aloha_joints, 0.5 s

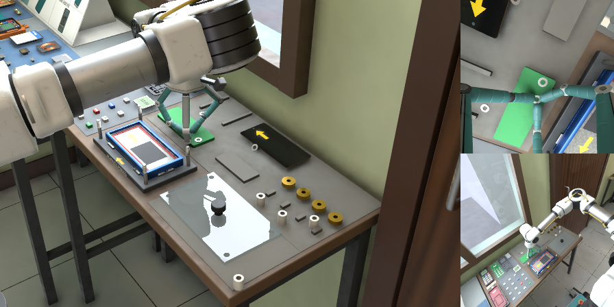R joints 108 10 -113 101 97 -68 -92, 545 89 -13, 0 0 -100, -100 0 0, 9, tips 0 -10 167, 10 6 168, -9 6 168. Torso joints 265. Base. Camera 42 -926 782, 42 69 -59, 86 -51 1
[1.876, 0.168, -1.968, 1.770, 1.695, -1.181, -1.605, 0.05, 0.000, -0.010, 0.167, 0.010, 0.006, 0.168, -0.009, 0.006, 0.168, 0.265, 0.000, 0.000, 0.000]

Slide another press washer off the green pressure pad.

[1.877, 0.151, -1.945, 1.707, 1.717, -1.206, -1.668, 0.00, 0.000, -0.007, 0.165, 0.004, 0.002, 0.164, -0.003, 0.002, 0.164, 0.265, 0.000, 0.000, 0.000]
